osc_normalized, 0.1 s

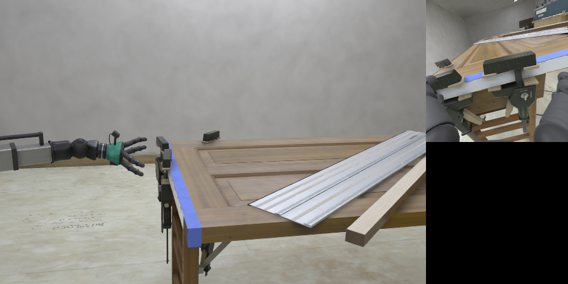R 507 729 803, 75 65 -13, 62 -76 -22, 126, tips 18 -101 127, 18 102 129, -18 102 129, -18 -102 129. Camera 1513 -360 1254, -53 81 -26, 84 55 2

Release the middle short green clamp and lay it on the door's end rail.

[0.000, 0.000, -0.006, 0.000, 0.000, 0.000, -1.00, 0.000, 0.000, 0.000, 0.000, 0.000, 0.000, 0.000, 0.000, 0.000, 0.000, 0.000, 0.000]
